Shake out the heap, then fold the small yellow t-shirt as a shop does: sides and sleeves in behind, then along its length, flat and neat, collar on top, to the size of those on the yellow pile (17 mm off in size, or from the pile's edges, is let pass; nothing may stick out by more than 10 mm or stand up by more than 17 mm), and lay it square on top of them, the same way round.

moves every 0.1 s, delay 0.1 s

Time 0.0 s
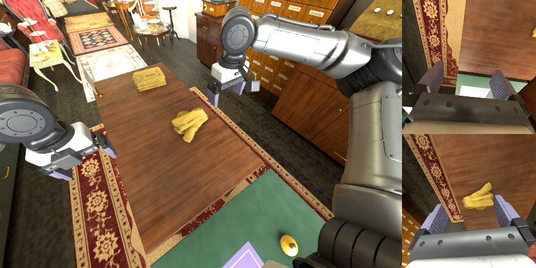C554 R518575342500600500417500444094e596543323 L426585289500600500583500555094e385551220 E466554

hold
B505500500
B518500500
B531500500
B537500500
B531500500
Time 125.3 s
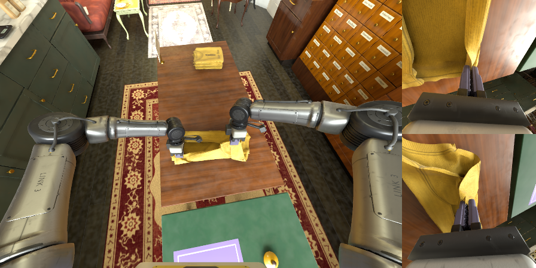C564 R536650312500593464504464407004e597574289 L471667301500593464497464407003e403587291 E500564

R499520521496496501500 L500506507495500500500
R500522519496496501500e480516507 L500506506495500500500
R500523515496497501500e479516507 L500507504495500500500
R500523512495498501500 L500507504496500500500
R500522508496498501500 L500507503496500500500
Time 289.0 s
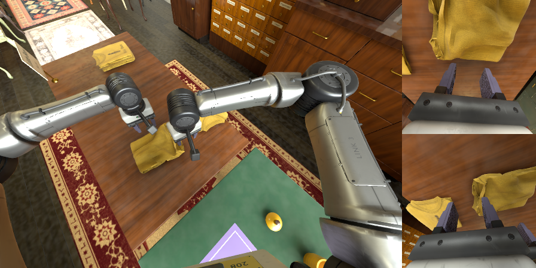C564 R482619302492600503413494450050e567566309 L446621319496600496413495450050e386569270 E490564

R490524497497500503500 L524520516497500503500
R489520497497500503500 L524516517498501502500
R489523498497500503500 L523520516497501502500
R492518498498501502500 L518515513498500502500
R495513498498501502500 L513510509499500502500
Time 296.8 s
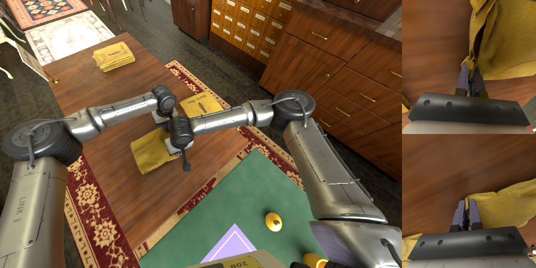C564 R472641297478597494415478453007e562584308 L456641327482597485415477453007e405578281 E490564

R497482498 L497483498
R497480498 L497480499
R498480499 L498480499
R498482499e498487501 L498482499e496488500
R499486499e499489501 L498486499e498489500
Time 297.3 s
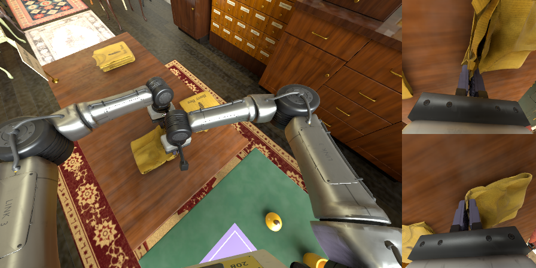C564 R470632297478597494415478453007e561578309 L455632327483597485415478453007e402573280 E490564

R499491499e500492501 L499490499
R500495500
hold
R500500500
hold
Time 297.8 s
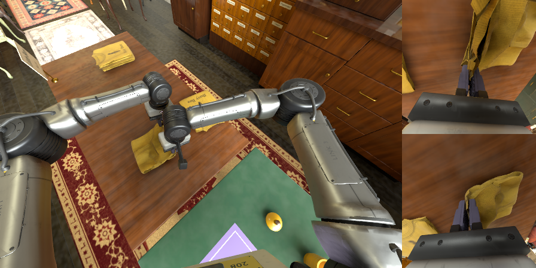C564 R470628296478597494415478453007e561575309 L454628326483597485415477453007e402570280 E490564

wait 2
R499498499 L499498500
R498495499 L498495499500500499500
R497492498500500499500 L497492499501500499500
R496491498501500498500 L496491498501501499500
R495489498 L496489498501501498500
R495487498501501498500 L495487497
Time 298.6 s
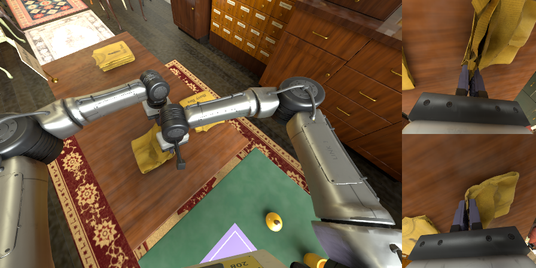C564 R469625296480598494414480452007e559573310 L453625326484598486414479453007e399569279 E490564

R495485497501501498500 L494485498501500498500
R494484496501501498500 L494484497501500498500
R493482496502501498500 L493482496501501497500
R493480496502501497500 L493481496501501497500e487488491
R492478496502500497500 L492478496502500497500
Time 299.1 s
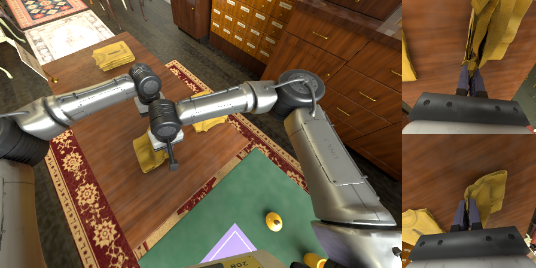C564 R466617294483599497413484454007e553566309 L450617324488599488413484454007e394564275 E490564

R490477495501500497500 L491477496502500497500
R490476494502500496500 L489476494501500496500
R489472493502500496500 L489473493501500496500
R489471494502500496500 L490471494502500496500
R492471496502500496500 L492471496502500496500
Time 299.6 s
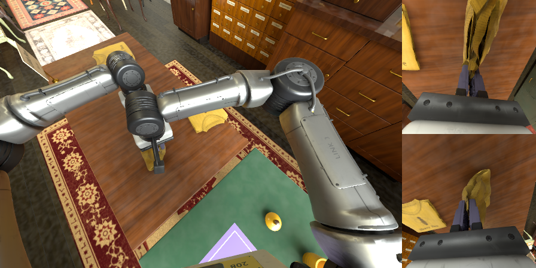C564 R461605291490599500412491453007e545558308 L445605321495599491412491453007e387560270 E490564

R497469498502498496500 L496469498502499496500
R502467501502497497500 L498467499502497497500e496483493
R505469502502495497500 L500469500502495497500
R507474505502494497500 L501474501502494497500
R509484510502492497500e506487498 L501484505501492497500
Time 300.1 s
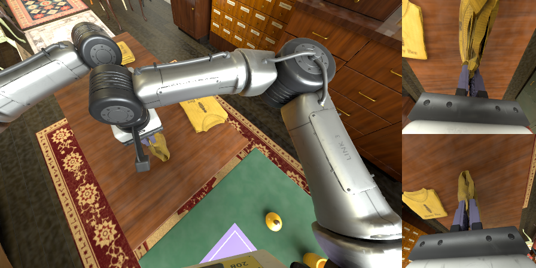C564 R461589291496600504414498449007e543548305 L443589320501600495414498449007e384553267 E490564

R512493516502490497500 L502492510501490498500
R514497523501489498500 L504497515501488498500
R515498527501489499500 L505498518502488498500
R515499527502488499500 L504499518502488498500
R515498526502488498500 L503499516502488499500
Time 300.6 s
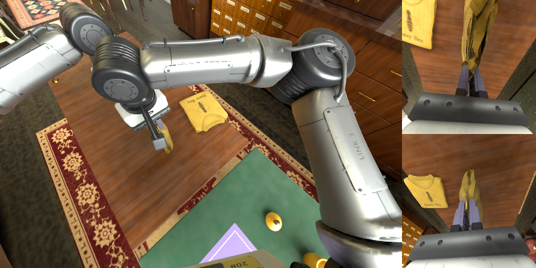C564 R467585301498600506425502434007e550547306 L445585327506600498425503434007e388552269 E490564

R514498525502488498500 L504498515501488499500
R513498525502489499500 L504498515502489499500
R513499525502489499500 L504498515502489498500
R513498525501488499500 L505499514502488498500e508496505
R513499525502488499500 L505499513502488499500
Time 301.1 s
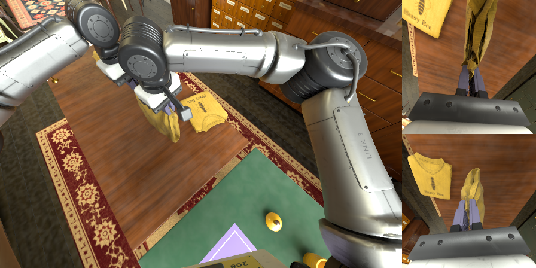C564 R474584314499600508440506420007e556549307 L447584334509600502440507420007e392551272 E490564

R513499525502488499500 L505498513502488499500
R512499525502489499500 L505498514502488499500
R512498525502489499500 L505499514502488499500
R512499526502488499500e509499500 L505499514502489499500
R511499526502488499500 L506500513502489499500
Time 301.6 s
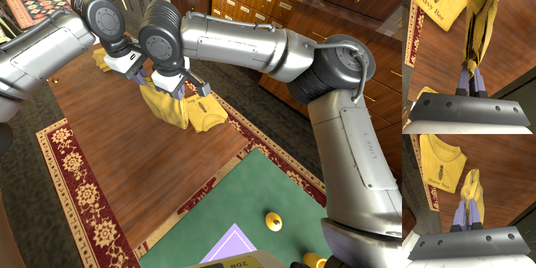C564 R481584327499599511458510410007e561550307 L450584341509599507459510410007e396550275 E490564

R511499526502488500500 L506500513502488499500
R511500526502489500500 L507500513502488499500
R511500526503489500500 L507499513502488499500
R510500526503488499500 L507500513502488500500
R510500527502488499500 L507501513502488500500
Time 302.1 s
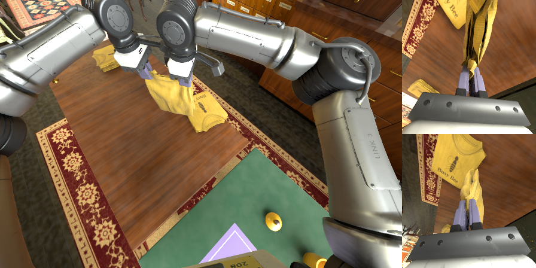C564 R486584340497599514478513403007e564551308 L453584348509599512478514403007e402550278 E490564

R510501526502489500500 L507500513502488500500
R510501526502489500500 L508500513502489500500
R510501527503488500500 L509501512502489500500
R509501527503488500500 L509501512503488500500
R508501526502488500500e500500500 L508501513503488500500e514496504
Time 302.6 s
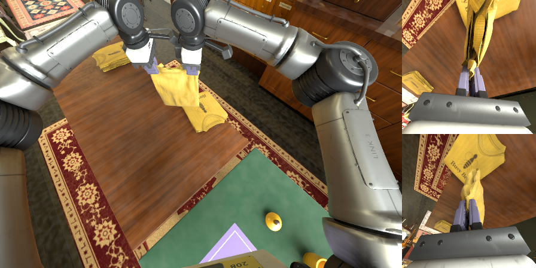C564 R491584354494598517499517401007e565553308 L458584355506598517498517401007e409550281 E490564

R508502526502488501500 L509501513502488500500
R508501527502489501500 L509502513502488500500
R508502526503489500500 L510502512502489500500
R507502526503489500500 L510502512502489500500
R507503524502489500500 L509502512502489500500
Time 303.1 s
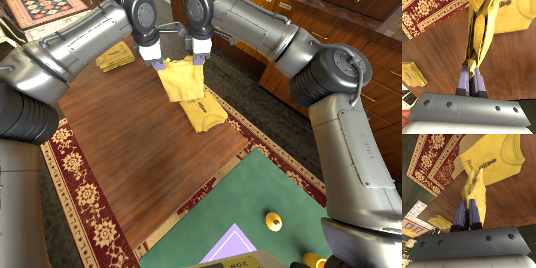C564 R496585367490598519519520404007e563555308 L462585361502598521518521404007e417549284 E490564

R506502523502489501500 L509503512502489500500
R505501521502490501500 L508502511502490500500
R505501520502491501500 L508501509502491501500
R504502518502492500500 L508501508502492501500
R504502516502493500500 L507501508502493500500
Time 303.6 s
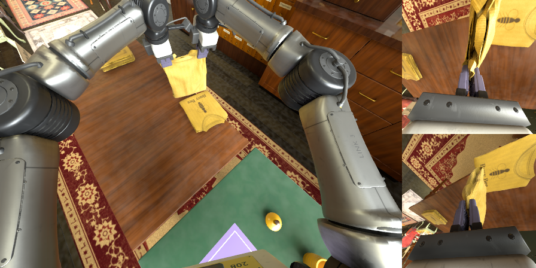C564 R499586379485597519535523409007e557556309 L467586366497597524535524409007e426550286 E490564

R503501514501494501500 L507501508501494500500
R503501513501495501500 L505501507501494500500
R502501512501495500500 L505501506501495501500
R502501510501496500500 L504501505501495501500
R501501507501497500500 L504501503
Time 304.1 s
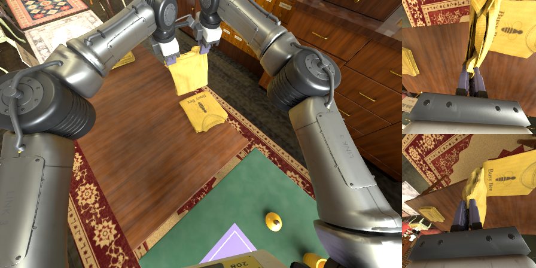C564 R500587385483597519544525414007e550557308 L470587370494596526544526414007e433551288 E490564

R502501505501498500500 L503501503500497500500
R501500503
R500500502500499500500
hold
R500500500
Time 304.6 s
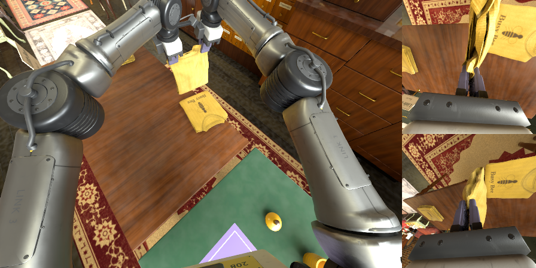C564 R501587387482596519547525415007e547557308 L471587371493596526547526415007e435551288 E490564

hold
hold
hold
hold
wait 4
R500502499 L500502499501500500500
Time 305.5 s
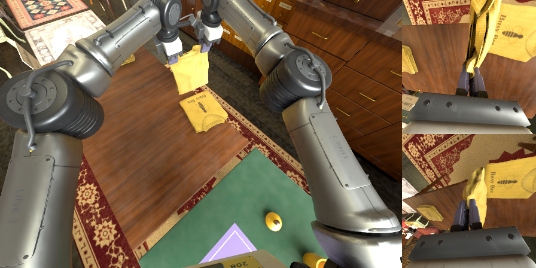C564 R501587387482596519547525415007e548557308 L471587371493596526547526415007e435551288 E490564

R501505498501500501500 L501505498
R502508498502500501500 L502508497502500501500
R504510497503500502500 L503510496503500501500
R504511495503500502500 L504512495503500501500
R506513494504500503500e531507502 L504513493504500502500e489499498
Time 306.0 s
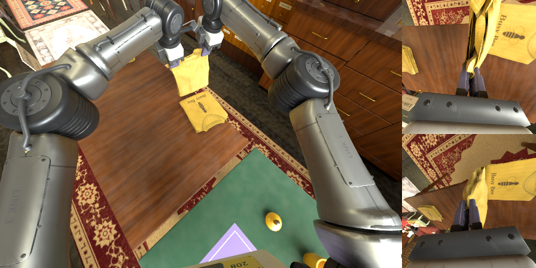C564 R502591386480595523546530416007e557560309 L472591369492595530546530416007e431552288 E490564

R506514491505500503500 L506514490505500503500
R509514488506500504500 L507513488506500503500
R510515485507500504500 L509514486507500504500
R511515484507500504500 L510515484507500504500
R510515483507499504500 L510515483507499504500
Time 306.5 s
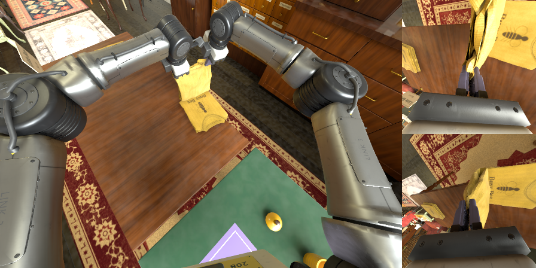C564 R506598379474591533544541420006e577565308 L476598363486591540543542420007e425552286 E490564

R510514484507499504500 L510514483507499504500
R510515484507500504500 L510513483507500504500
R510515484507500504500 L509514484507500504500
R509515484507500504500 L509515485507500504500
R509516485508500504500 L509516484507500504500e503500501
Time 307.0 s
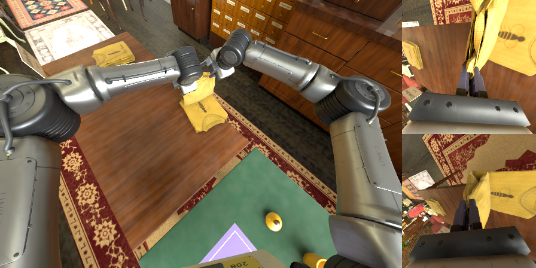C564 R511606371468584544541554426006e593571304 L481606355480584551541554427007e423552286 E490564

R509516485508500505500 L510516484508500504500e505498501
R510517485507500505500 L509516485508500504500
R510517485507500504500 L509517485507500505500
R509517485507500504500 L509517485507500505500
R508517485507500504500 L509517485507500504500
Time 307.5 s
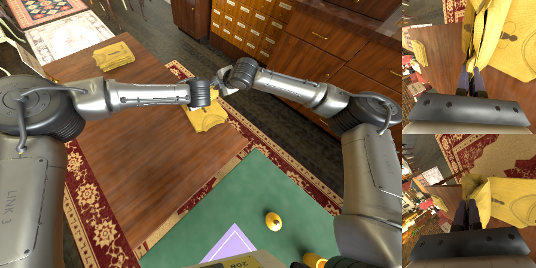C564 R515615363462574555536567435006e605578298 L485614347474574562536567435007e427553287 E490564

R509517486507500504500 L508517486507500504500
R509518486507500503500e517512488 L509518486507500504500
R509518486506500503500 L509518486507500504500
R508516486506500504500 L509517486506500503500
R507515487506500504500 L507515487506500503500
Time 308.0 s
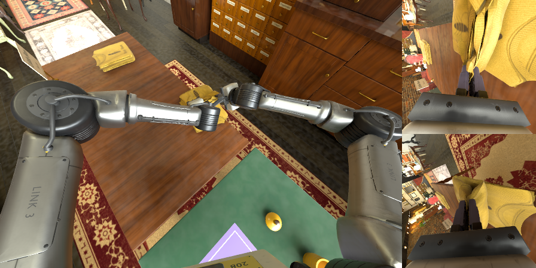C564 R520624356457565563531576443006e613585291 L490624339470565570531576443007e432558289 E490564

R507514488506500503500 L506514488505500503500
R507512490505500502500 L506512489505500503500
R506510492504500502500 L506510491504499503500
R504508493503500502500 L505508493503500502500
R503506495503500502500 L503506495503500502500e508503501
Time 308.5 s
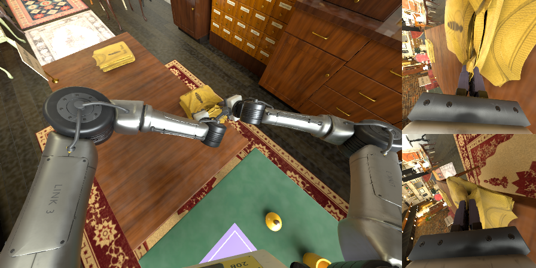C564 R523629351455558568528582449006e618592286 L493629334467557575528582449007e438562290 E490564

R502505496 L502504496e506499500
hold
L500501499
hold
hold
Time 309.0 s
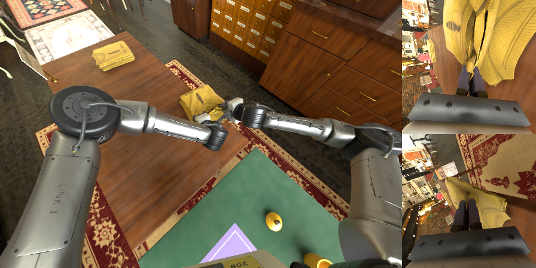C564 R523630349454556569527583451006e619592285 L493630333467556576527583451007e439561290 E490564

L500500500
hold
R501501500
hold
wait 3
R501501498501500501500 L501501499501500500500
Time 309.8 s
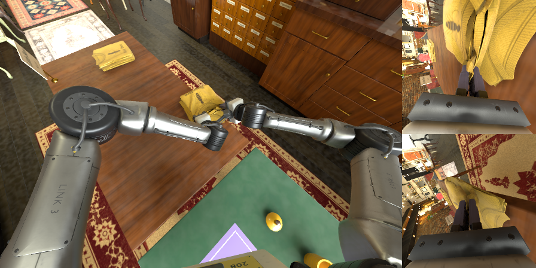C564 R524630349454556569527583451006e619592285 L493630333467556576527583451007e440562290 E490564

R502502496502500501500 L502502497502500501500
R503503494503500501500 L503504494503500501500
R503504493503500501500 L503505492503500502500
R503505492503500502500 L503505492503500502500
R503504493503500502500 L504504493
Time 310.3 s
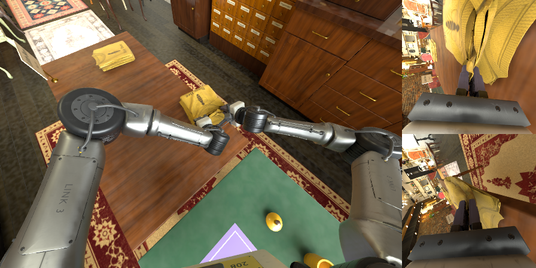C564 R525631347453552571525585455006e621595282 L495631330465552578525585454007e442563290 E490564

R503503494 L503504494502500501500
R502502496502500501500 L502503495502499501500
R501502498
R501501499
L500500500
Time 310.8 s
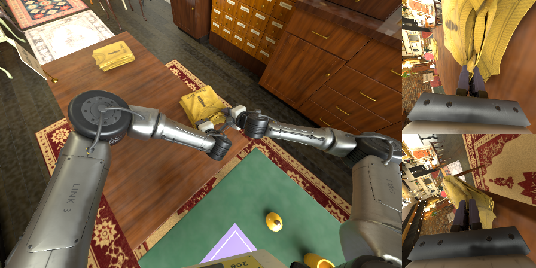C564 R526633345452549573524587457006e623597280 L496633328464550579524587456007e444565290 E490564

hold
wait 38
R500499500500500500522 L500499500500500500521
hold
R501498499 L500498499
R502498498 L501498498
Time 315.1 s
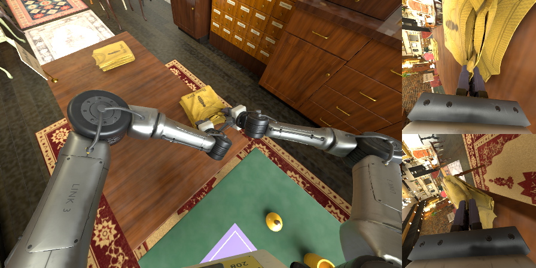C564 R526632345452549572524587457007e623597280 L496632328464550579524587456012e444565290 E490564

R503498495 L503498495
R504498493 L505498493
R505498490 L506498490
R506498488 L507498488
R508497486 L508497486
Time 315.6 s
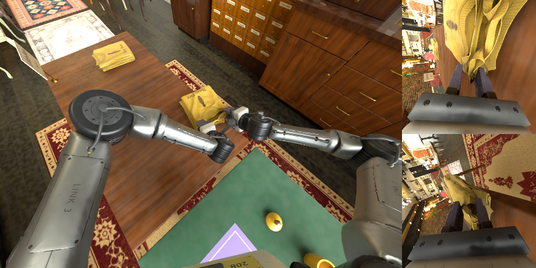C564 R528631341452549573524587457028e626596277 L498631324464550579524587456028e446564290 E490564

R508495486e509492492 L508495486
R506492490498500499500 L506492490498500499500
R504490494496500497500 L505490494495500498500
R503487494492501495500 L503486495492500496500
R503482494490501494500 L503482494489500495500
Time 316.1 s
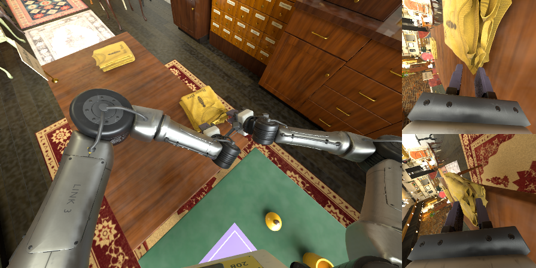C564 R531628335454555570527583452028e629591276 L501628319466556576527583451028e445563290 E490564

R503479494488501492500 L502480494487499494500
R503480497487501491500 L501481494486499493500e483487498
R501480500486500491500 L497483496485499493500
R499481502486500491500 L493483497485499493500
R498481505487501491500 L488485497485499493500
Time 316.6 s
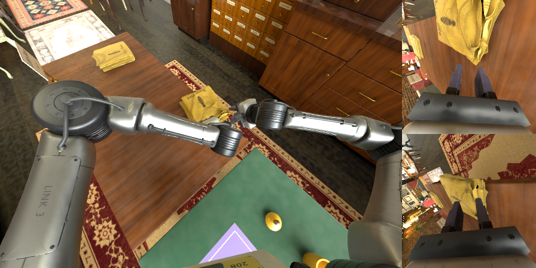C564 R532617334465576555537566434028e626580282 L500618316473576559536565433028e436557289 E490564

R497482507487501491500 L485486497485500493500
R496483510486501492500 L480487498485500493500
R495484513486501492500 L477487499485499493500
R493484517486501491500 L473489499485499493500
R492485519487501491500 L470491500485499493500
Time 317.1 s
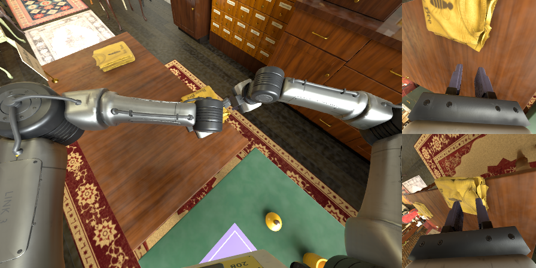C564 R530609340478591535544541421028e615572292 L490611315483592536544540419028e418556286 E490564

R491487520488501492500 L468493501486499493500
R491490520489500493500 L470495502488499494500e469502488
R493493516491500494500 L475497502490499496500
R495496512494500495500 L482498502493500497500
R498498507 L491500501
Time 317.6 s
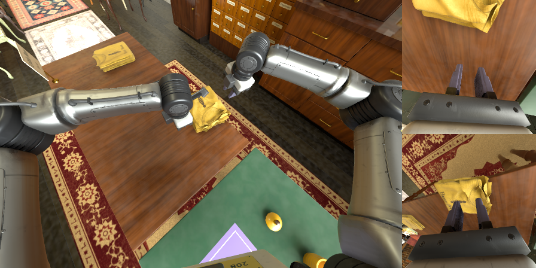C564 R526604349490598518548521415028e602567300 L476609316491598516547519414028e404558280 E490564

hold
R501500500500501500500
hold
hold
hold
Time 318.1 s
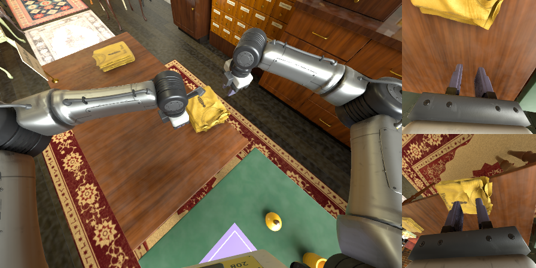C564 R526604350491598518547520414028e601567300 L476609316492598516547518414028e403558280 E490564

hold
B500500495
B500500481
L500500500 B500500463
B500500448
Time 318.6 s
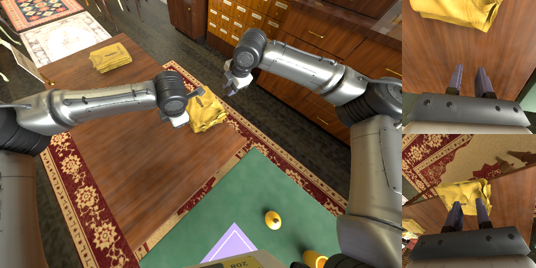C564 R526604349490598518547520414028e601567300 L476609316492598516547518414028e404558280 E490564

B500500442
B500500446
B500500459
B500500479
hold
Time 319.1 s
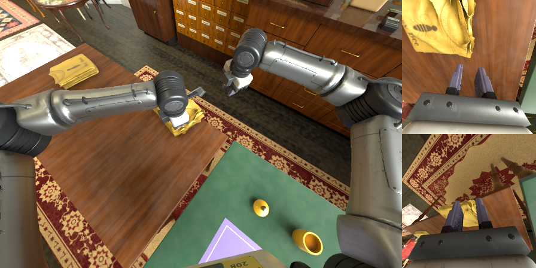C564 R526604350490598518547520414028e601567300 L476609316492598516547518414028e403558280 E490564

hold
hold
hold
hold
R498501500500500500479 L499501503500502500532
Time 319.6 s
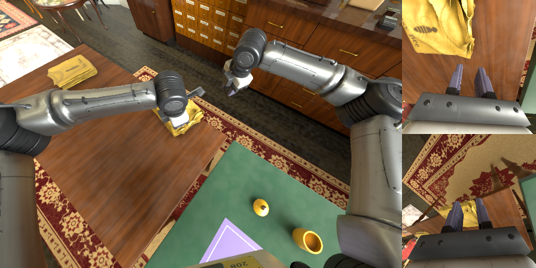C564 R526604349491598518547520414028e601567300 L476609316492598516547518414028e403558280 E490564

R495502500501499501500 L498502506499505500500
R492504501502499501500 L497503509499508500500
R490505501502498502500 L498504512499510500500
R487506501503498502500 L497505515498512501500
R485507501504498503500 L496506518498515501500
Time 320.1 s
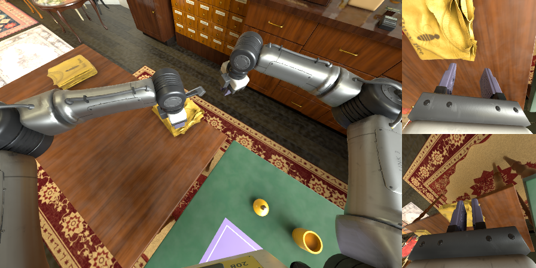C564 R522606350488597521549524416005e599568301 L475611321493599515534516407059e403560280 E490564

R484508501504498503500 L495507520498517500500
R483509502504497503500 L494508521498517500500
R483508502504497502500 L495508522497518501500
R483508502504497503500 L495507522497518501500
R483508502504497503500 L496507521498518500500
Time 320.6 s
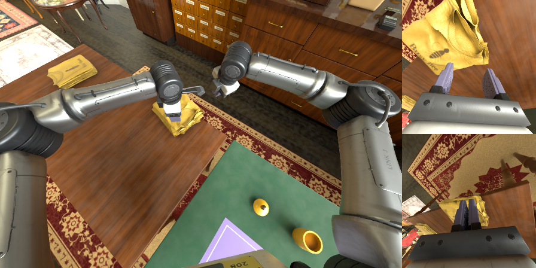C564 R513610351482595527551532420004e595572303 L472614332497599511504512401060e406564282 E490564

R483508501504497503500 L495507521498518500500
R482508501504498503500 L495508521498518500500
R483509501504498503500 L495507521498517501500
R483509502504497503500 L495507521498517501500e512502505
R483508501504497503500e491503503 L495507521498518500500
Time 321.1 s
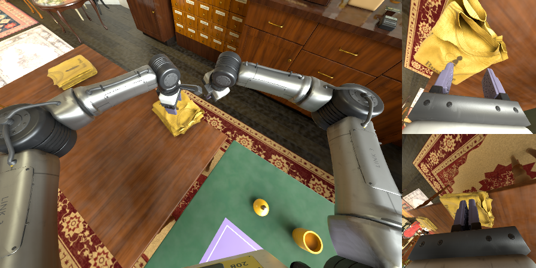C564 R504614351476591532553540425004e591575304 L470618343499600508473507404060e410567284 E490564

R483507501504497503500 L494507521498518500500
R483506501504497503500 L495507521498518500500
R483509502504497503500 L495508521498518501500
R483509501504498503500 L495507521498518501500
R483509501504498502500 L495507520498517501500
